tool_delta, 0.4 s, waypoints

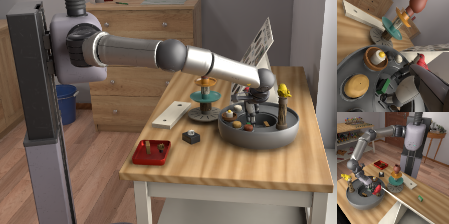R 241 626 1377, 1 100 -1, -6 1 100, 27, tips 11 12 104, 12 66 106, 5 37 53, -9 35 48. Base. Camera 672, -2 39 92, 100 5 0

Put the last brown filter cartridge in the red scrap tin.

R470500471500470500501t502500500i500500500m500499508r501498507 B500500500
